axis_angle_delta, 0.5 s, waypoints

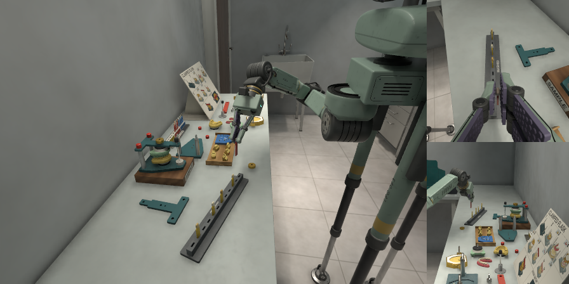R 542 76 175, 19 71 -67, 97 -26 0, 6. Base. Camera 427 691 503, 26 -84 -48, -96 -27 -5

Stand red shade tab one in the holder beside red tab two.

position: 12.7 -5.4 2.0; rotation: 0.02 0.00 -1.00 30.7; gripper: 0.0
base: 0.0 0.0 0.0
